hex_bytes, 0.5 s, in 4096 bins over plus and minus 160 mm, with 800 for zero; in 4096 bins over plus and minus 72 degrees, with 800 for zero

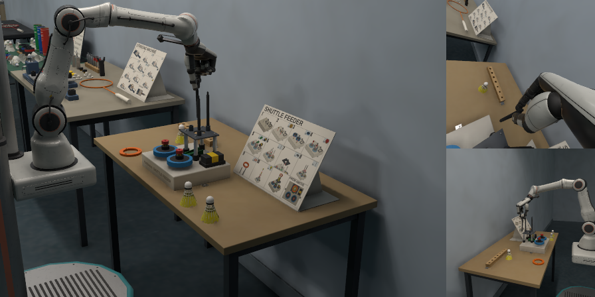R -107 544 2241, 2 100 2, 37 -3 93, 0, tips 22 49 177, 23 77 179, 9 63 91, -14 59 82, -31 59 74. Base. Camera 875, 0 35 94, 100 0 0

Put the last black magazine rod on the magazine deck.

79E46B789800800800FFF800800800800800800800800800800800800800800800800800800
